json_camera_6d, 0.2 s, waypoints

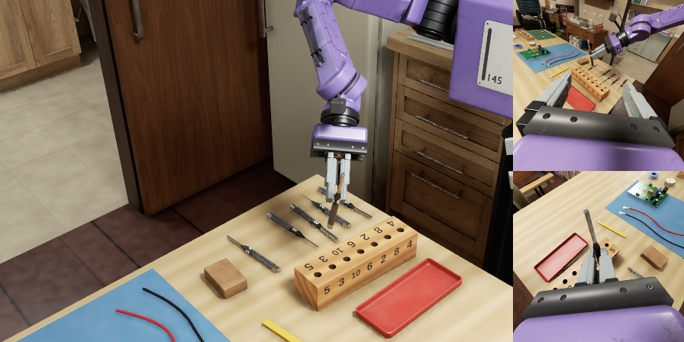R 139 42 1176, -8 95 -30, -100 -9 -1, 11. L 415 -14 1081, -93 12 36, 24 -53 81, 94. Camera 862, -6 -83 -55
{"right": {"position": [0.139, 0.042, 1.176], "rotation": [0.036, -0.298, -0.954, -0.996, -0.089, -0.010], "gripper": 0.011}, "left": {"position": [0.415, -0.014, 1.081], "rotation": [-0.288, -0.840, -0.460, 0.244, -0.529, 0.813], "gripper": 0.094}}

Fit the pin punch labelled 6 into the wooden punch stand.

{"right": {"position": [0.163, 0.048, 1.176], "rotation": [-0.059, -0.464, -0.884, -0.993, -0.064, 0.100], "gripper": 0.000}, "left": {"position": [0.416, -0.014, 1.081], "rotation": [-0.288, -0.840, -0.460, 0.244, -0.528, 0.813], "gripper": 0.094}}
